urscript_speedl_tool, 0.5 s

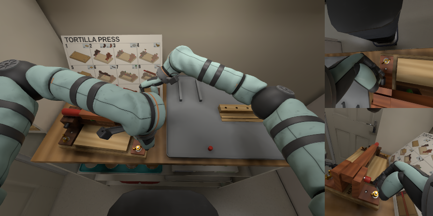R -64 389 324, -15 88 -45, -97 -3 26, 0, tips 18 37 67, 15 37 104, 5 37 63. L -81 389 188, -46 68 57, -51 -73 46, 0, tips 17 -37 68, 15 -41 105, 5 -37 62. Base. Camera 505, 0 79 61, 100 0 0

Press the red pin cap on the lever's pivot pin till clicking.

speedl(in_tool([0.016, 0.007, 0.010, 0.00, 0.00, 0.00]), a=5) # right
rq_move(255) # right
set_thumb([0.000, 0.000, 0.000]) # right
set_index([-0.001, -0.005, -0.001]) # right
set_middle([0.000, 0.000, 0.000]) # right
speedl(in_tool([-0.002, 0.001, 0.000, 0.00, 0.00, 0.00]), a=5) # left
rq_move(255) # left
set_thumb([0.000, 0.000, 0.000]) # left
set_index([0.000, 0.000, 0.000]) # left
set_middle([0.000, 0.000, 0.000]) # left
set_base([0.000, 0.000, 0.000])
